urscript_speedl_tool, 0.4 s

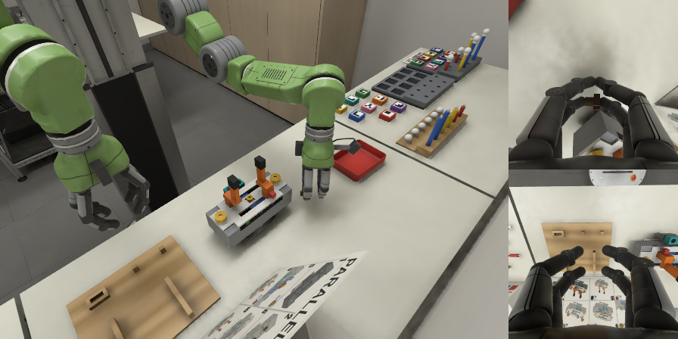R -253 383 311, 0 100 0, 74 0 67, 26, tips 18 -21 146, 18 21 147, -18 21 146, -18 -21 146. L 115 531 467, -2 99 -17, -9 -17 -98, 0, tips 18 9 146, 18 -4 146, -18 -19 147, -18 17 146. Base. Camera 582, -4 69 72, 100 6 0

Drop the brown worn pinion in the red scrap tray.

speedl(in_tool([0.000, 0.000, 0.000, 0.00, 0.00, 0.00]), a=5) # right
rq_move(202) # right
set_thumb([0.000, 0.000, 0.000]) # right
set_index([0.000, 0.000, 0.000]) # right
set_middle([0.000, 0.000, 0.000]) # right
set_ring([0.000, 0.000, 0.000]) # right
speedl(in_tool([0.120, -0.114, -0.075, 0.31, -0.05, 0.48]), a=5) # left
rq_move(255) # left
set_thumb([0.000, 0.000, 0.000]) # left
set_index([0.000, 0.000, 0.000]) # left
set_middle([0.000, 0.000, 0.000]) # left
set_ring([0.000, 0.000, 0.000]) # left
set_base([0.000, 0.000, 0.000])
